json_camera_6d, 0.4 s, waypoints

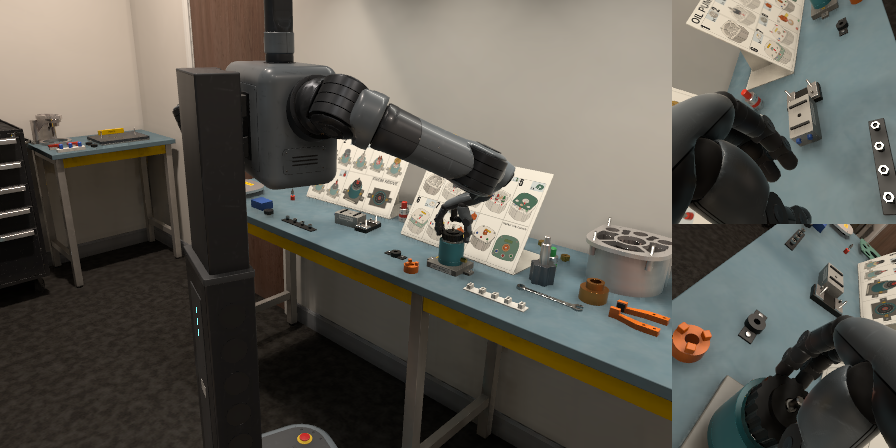R 329 27 1478, -1 94 34, -68 -25 69, 67, tips 17 5 124, 27 88 125, 6 89 125, -13 40 66. L -168 -234 1860, -1 94 34, -95 -12 30, 32, tips 16 -23 124, 26 -70 125, 6 -71 125, -13 -40 66. Base. Camera 1443, 1 -94 -34
{"right": {"position": [0.329, 0.027, 1.478], "rotation": [-0.732, 0.225, -0.643, -0.681, -0.250, 0.688], "gripper": 0.067, "thumb": [0.017, 0.005, 0.124], "index": [0.027, 0.088, 0.125], "middle": [0.006, 0.089, 0.125], "ring": [-0.013, 0.040, 0.066]}, "left": {"position": [-0.168, -0.234, 1.860], "rotation": [-0.324, 0.314, -0.893, -0.946, -0.122, 0.301], "gripper": 0.032, "thumb": [0.016, -0.023, 0.124], "index": [0.026, -0.070, 0.125], "middle": [0.006, -0.071, 0.125], "ring": [-0.013, -0.040, 0.066]}, "base": [0.000, 0.000, 0.000]}

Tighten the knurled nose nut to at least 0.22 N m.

{"right": {"position": [0.328, 0.025, 1.479], "rotation": [0.008, 0.334, -0.942, -1.000, -0.014, -0.013], "gripper": 0.054, "thumb": [0.017, 0.011, 0.124], "index": [0.026, 0.081, 0.125], "middle": [0.006, 0.082, 0.125], "ring": [-0.013, 0.040, 0.067]}, "left": {"position": [-0.169, -0.234, 1.860], "rotation": [-0.324, 0.313, -0.893, -0.946, -0.121, 0.301], "gripper": 0.032, "thumb": [0.016, -0.023, 0.124], "index": [0.026, -0.071, 0.124], "middle": [0.006, -0.070, 0.124], "ring": [-0.013, -0.040, 0.066]}, "base": [0.000, 0.000, 0.000]}
